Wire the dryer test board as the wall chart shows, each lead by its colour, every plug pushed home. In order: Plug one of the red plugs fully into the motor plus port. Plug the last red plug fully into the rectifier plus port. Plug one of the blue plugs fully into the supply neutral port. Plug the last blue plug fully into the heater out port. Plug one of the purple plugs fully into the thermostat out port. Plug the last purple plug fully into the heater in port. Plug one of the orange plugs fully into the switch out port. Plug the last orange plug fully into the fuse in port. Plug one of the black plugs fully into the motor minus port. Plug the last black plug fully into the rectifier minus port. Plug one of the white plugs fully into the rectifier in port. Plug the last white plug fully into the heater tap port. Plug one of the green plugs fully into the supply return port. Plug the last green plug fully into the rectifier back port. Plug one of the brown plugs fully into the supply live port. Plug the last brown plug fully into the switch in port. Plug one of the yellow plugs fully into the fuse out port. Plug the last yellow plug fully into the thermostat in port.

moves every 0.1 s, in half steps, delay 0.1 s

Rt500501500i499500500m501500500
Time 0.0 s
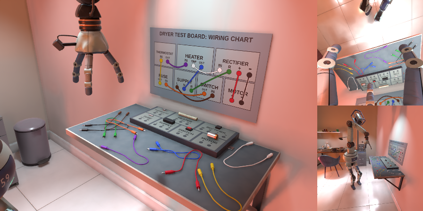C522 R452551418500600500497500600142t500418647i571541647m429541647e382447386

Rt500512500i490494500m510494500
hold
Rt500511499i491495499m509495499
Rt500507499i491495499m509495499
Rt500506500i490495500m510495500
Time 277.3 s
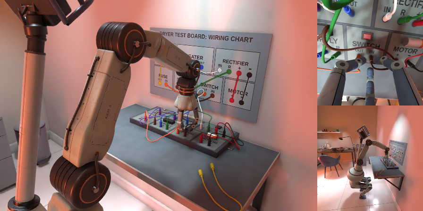C522 R527612468500600500546500411024t500481647i517510647m483510647e475520406

hold
Ri501501500
R500498500i500500499
R500494500
R500490500i499499500
R501476499
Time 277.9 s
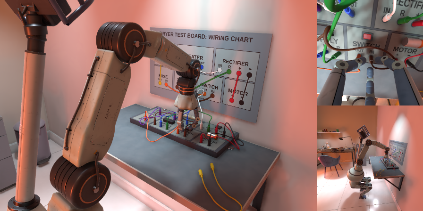C522 R528612468500600500546500411023t500481647i518511647m484510647e475520406

R501458499
R503430494i499500500
R507412484501502501500i499500500
R517424456504512501500
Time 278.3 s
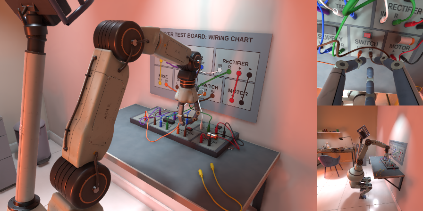C522 R528605468500600500546500411023t500481647i517510647m484510647e473519403

R530452427507522501500i499499500
R537484408509526503500
R540512403509528503500
R540528403509528503500
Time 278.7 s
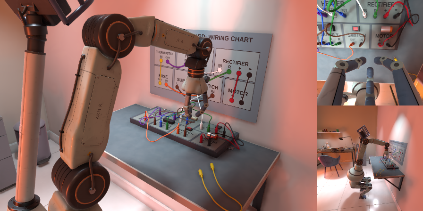C522 R534591454499600506533506406022t500481647i516510647m484510647e468515396

R538536404509528503500
R537540406510528501500
R536542407508528500500
R532550417507528501500
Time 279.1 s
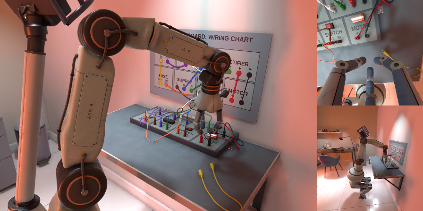C522 R541597435499599513515513402022t500481647i516509647m484510647e465514393

R526556434506524503500
R516554460504514501500
R505546486501506499500
R500530500
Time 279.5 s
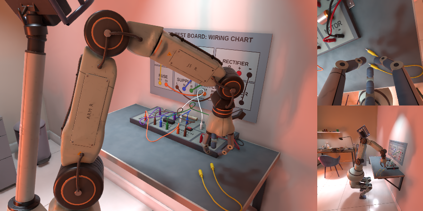C522 R548610418500598520495520402022t500481647i516509647m484510647e469515393

R500514503
R500506500
hold
hold
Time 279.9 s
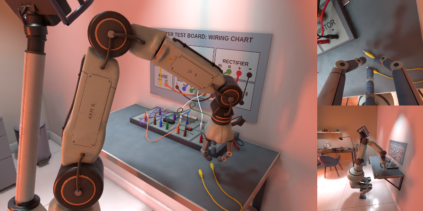C522 R548614418501598519494519402022t500481647i516509647m484510647e470515394

R499506504t500501499i498499499m501499499
R499514507t500505498i494496497m505497497
R500526508t500501500i499499500m501500500
R499534510497498500500t500503499i496498498m504498498
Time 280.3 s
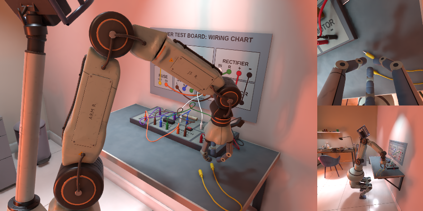C522 R548616419501598519494519402016t500483646i513508646m486508645e471516394

R499534510t500504498i494497497m506496497
R499528504500500500500t500500501i502501501m499500501
R499520501
R500514500t500497502
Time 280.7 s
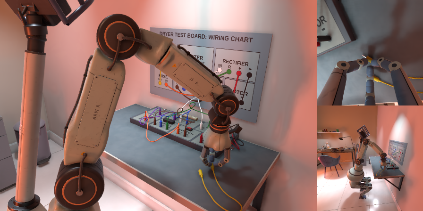C522 R548623421501598518495518402009t500486645i510506644m490506644e474517395

R501510501
R501508501
R500508503503500500500
R499508504
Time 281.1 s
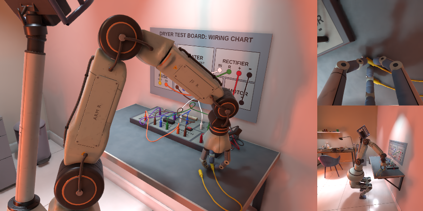C522 R548625421501598519495519402017t500484646i515508647m486508646e475517395

R500506503504500501500t500498501
R500506503506500500500t500497502
R500506503506500500500
R499504501506500500500t500497502
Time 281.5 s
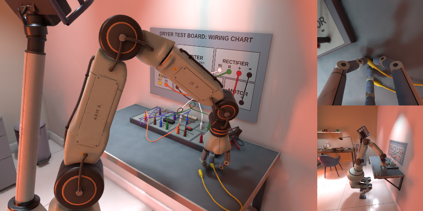C522 R548625422501597523495523403017t500484646i515508647m486508646e475517395

hold
R500504500503500500500t500498501i496498500m504498500
R501506501506500500500t500499500
R501506501508500500500i495497500m504498500
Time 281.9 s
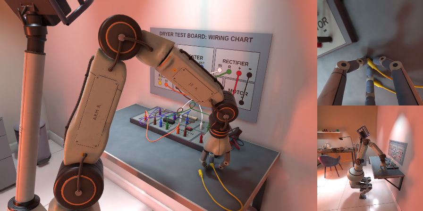C522 R548625422502597526495526404015t500484646i514508647m487508647e475517395

R499506501510500501500i500500499m504497500
R497506503511500500500t500502500i496497498m504498498
R499506504508500500500t500506498i492495496m508496496
R500506503t500507497i490495495m508496495
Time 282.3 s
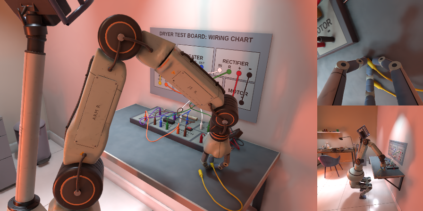C522 R548625422502594533495533406012t500484646i513507646m489506647e476517394

Rt500507497i489495495m509495495
Rt500507497i489494494m510495494
hold
hold
R499498501
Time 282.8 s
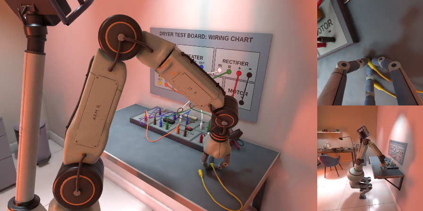C522 R548626422502594534495534406010t500486645i512506646m490505646e476517394

R499492501
R499474501
R497452506i489495495
R488426516497496497500m510497495
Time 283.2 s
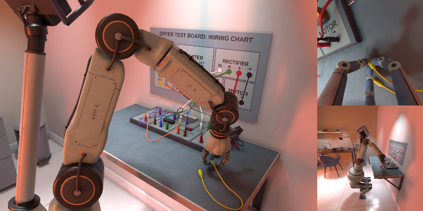C522 R548622423502594534495534406009t500487645i512506646m489505646e474517394

R471408528491490495500
R447410538486484492500
R426422543483480489500
R411440542483480489500
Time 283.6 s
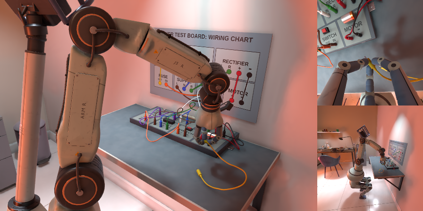C522 R541605428504596528503528404009t500487645i512506646m490505646e460513391

R405454539481480491500i488496494
R405466537481478491500
R409474535484480491500
R413478534484482491500t500504498m511497495
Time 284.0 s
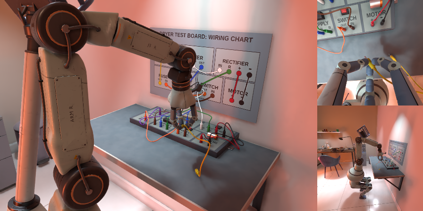C522 R519594437510599514522512403009t500488645i512506646m489505646e445511380

R417482532484482493500
R423484535486482492500m511497494
R425484536486484492500
R426484537487484493500
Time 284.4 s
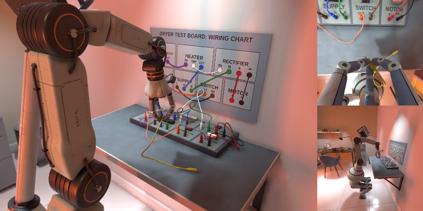C522 R503590443516599505534500406009t500488645i511506646m489505646e448511368

R425484542487484493500m511498494
R422484547484482493500
R421484555483482492500
R418484563481480491500
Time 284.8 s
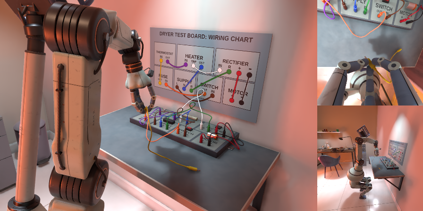C522 R486586452522597497545487412009t500488645i512506646m489506646e460512369

R417484567481480491500
R425486564484482491500
R437486561486482492500
R448488555487484493500
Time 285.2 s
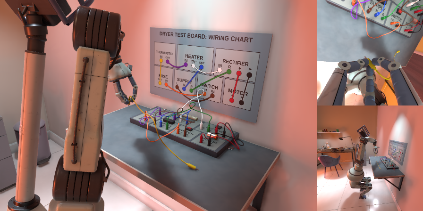C522 R467582467532594487556470423009t500488645i512506646m489506646e464513389

R455492554489486495500m512497494
R456494561487486493500
R458496573486484492500i488496494
R474508588484482491500
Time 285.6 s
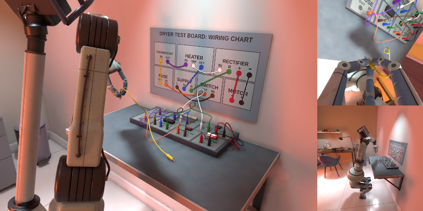C522 R459579478538591482562461432009t500488645i512506646m490506646e459517406

R498522595481478488500t500503499
R541540582480476486500
R575552563481476488500
R593558550481476488500m512498494
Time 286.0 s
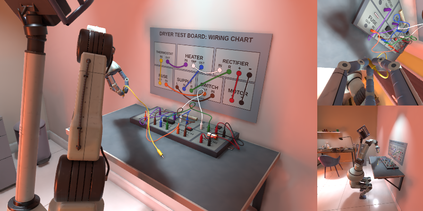C522 R459584497549584477567447449009t500488645i512506646m490506646e451527428

R590566547481478488500
R557578548486482489500
R523586546490486490500
R504574528494490495500
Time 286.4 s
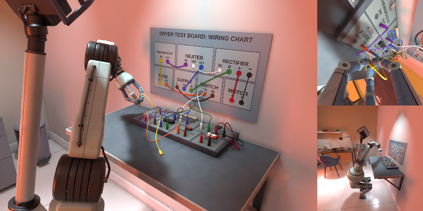C522 R476601509560575474569434469009t500488645i512507646m490506646e452537440

R500556511
R501534501
R500518500
hold
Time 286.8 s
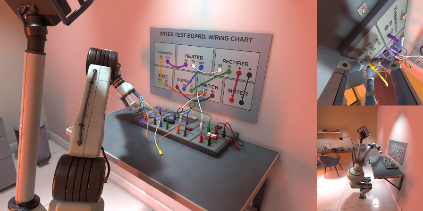C522 R476611512562574474568433472009t500488645i512507646m490506646e451543446

R500502500i487496494
hold
hold
R497504500499500499500
R496510499497500497500
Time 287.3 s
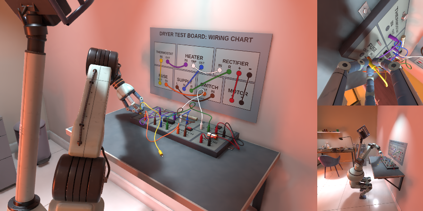C522 R476612512562574474569433472009t500488645i511507646m490506646e451543446

R496512499496500499500i487496493
R499512499496500499500
R501510496
R504508493t500502499m512499495
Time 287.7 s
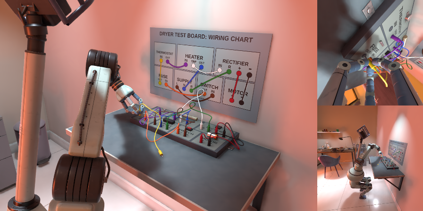C522 R475614512563572472568431474009t500488645i511507646m490506646e451545447

R504508496
R500508500
R499510501m513498494
R500510503
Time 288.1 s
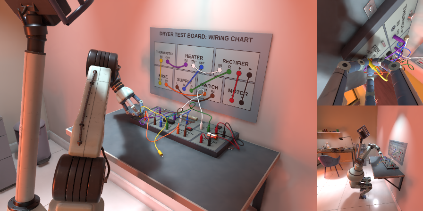C522 R476616511563572472567431474009t500488645i511507646m489507646e451545447

R501512501m512498494
R500512500
hold
hold
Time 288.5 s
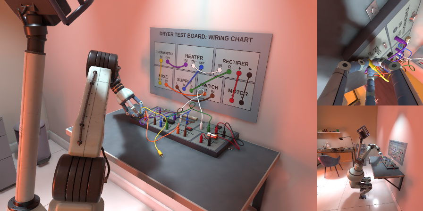C522 R476618511563572472567431474009t500489644i511508646m490508646e451545448

hold
R500504500i494497497m506498497
R500502500i499500500m501500500
R501502499503498506500t500498500i502501500m498501500
R501500499505496513500t500496500i502501500m497502500
R504496498506492522500
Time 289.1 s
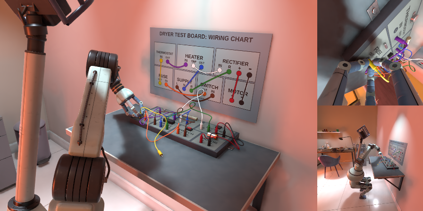C522 R475618511563573473569432474011t500489644i512510647m488509647e451545447

R504494498508490529500t500498500m499501500
R506490497509488534500t500499501i502501500m498501500
R504490498509488534500t500498501i502500500m498500500
R506488497509488534500t500497502
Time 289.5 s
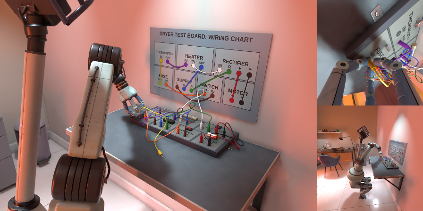C522 R476617511548586482582449476016t500485644i514510646m486510646e456538440

R504488498509488534500
R506488497508490535500t500498501
R506488497508490535500
R506486497509488534500t500499500
